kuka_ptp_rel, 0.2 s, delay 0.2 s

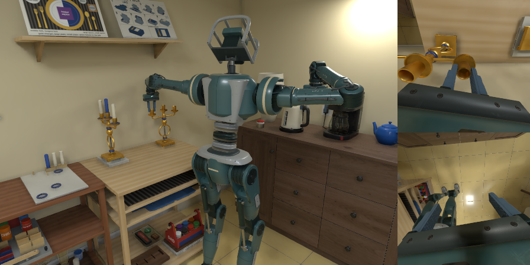R joints 114 84 -88 129 -71 108 -131, 300 -335 409, 0 0 -100, 0 -100 0, 110. L joints 66 106 -79 54 -78 84 -164, 159 780 291, 0 0 -100, -93 38 0, 29. Torso joints 480. Base. Camera -1143 -745 696, 74 61 -28, 63 -77 -2

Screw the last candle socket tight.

L: PTP_REL {A1 -0.98, A2 0.22, A3 0.27, A4 0.15, A5 0.67, A6 -0.34, A7 11.53}
L: GRIP(44.6)
